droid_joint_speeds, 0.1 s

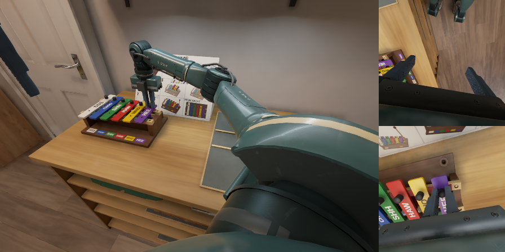R joints 87 41 -72 56 -101 101 77, 587 -371 120, 0 1 -100, -90 -44 -1, 15. L joints 144 11 -102 83 -38 97 -111, 352 -2 369, 0 0 -100, 0 100 0, 110. Torso joints 343. Base. Head -48 38. Camera 86 -64 443, 52 -59 -62, -75 -67 0

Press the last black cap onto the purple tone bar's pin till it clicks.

[0.00, -0.01, 0.00, -0.02, 0.00, 0.01, 0.00, 0.93, 0.00, 0.00, 0.00, 0.00, 0.00, 0.00, 0.00, 0.00, 0.000, 0.000, 0.000, 0.00, 0.00, 0.00]
